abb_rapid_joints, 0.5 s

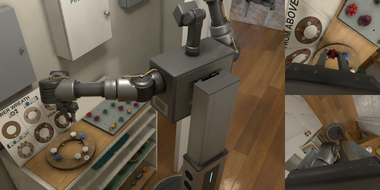R joints 157 -14 33 120 76 93 -163, 29 -372 1486, 2 11 -99, -100 -7 -3, 110. L joints 95 63 -116 95 -69 1 72, 468 494 961, 0 0 -100, -77 -64 1, 33. Torso joints 841. Base. Camera -736 764 2031, 67 -42 -62, -55 -83 -3
T_ROB_R: MoveAbsJ [157.5,-13.5,32.7,119.7,76.4,93.1,-162.5], vmax, fine, tool0;
T_ROB_R: g_MoveTo 110.0;
T_ROB_L: MoveAbsJ [95.1,62.7,-115.6,95.4,-68.8,0.7,72.0], vmax, fine, tool0;
T_ROB_L: g_MoveTo 32.6;
Set_torso [841.4];
Set_base [0.0,0.0,0.0];

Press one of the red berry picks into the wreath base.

T_ROB_R: MoveAbsJ [157.8,-13.7,33.3,119.6,76.7,93.1,-161.6], vmax, fine, tool0;
T_ROB_L: MoveAbsJ [91.4,68.7,-118.7,88.8,-62.8,1.2,60.0], vmax, fine, tool0;
T_ROB_L: g_MoveTo 0.3;
Set_base [-0.1,0.0,0.0];
